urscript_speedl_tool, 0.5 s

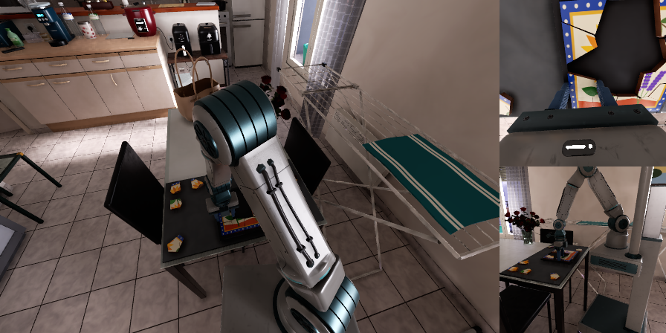R -99 694 366, 0 100 0, 95 -1 30, 52. Base. Camera 1490, 0 74 68, 100 0 0

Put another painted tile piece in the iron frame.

speedl(in_tool([0.000, 0.000, 0.005, 0.00, 0.00, 0.00]), a=5)
rq_move(133)
set_base([0.000, 0.000, 0.000])
